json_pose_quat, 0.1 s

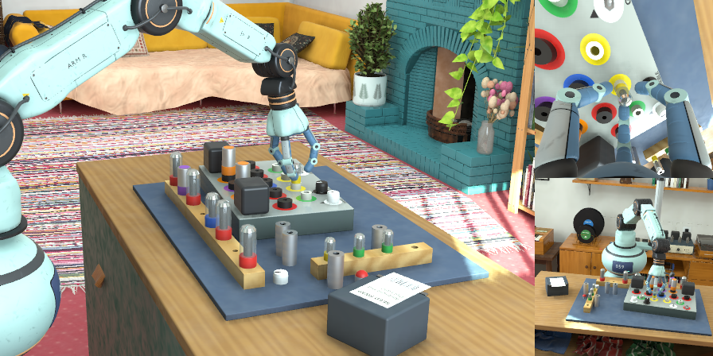R 655 214 106, 21 -3 -98, 41 -91 11, 37, tips 0 -27 146, 23 13 146, -22 13 146. Base. Camera -61 -1370 646, 36 88 -31, 93 -37 1
{"arm": {"position": [0.655, 0.214, 0.106], "rotation": [0.037, 0.971, 0.215, 0.100], "gripper": 0.037, "thumb": [0.000, -0.027, 0.146], "index": [0.023, 0.013, 0.146], "middle": [-0.022, 0.013, 0.146]}, "base": [0.000, 0.000, 0.000]}

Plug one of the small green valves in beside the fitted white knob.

{"arm": {"position": [0.655, 0.214, 0.108], "index": [0.023, 0.014, 0.146], "middle": [-0.023, 0.014, 0.146]}}
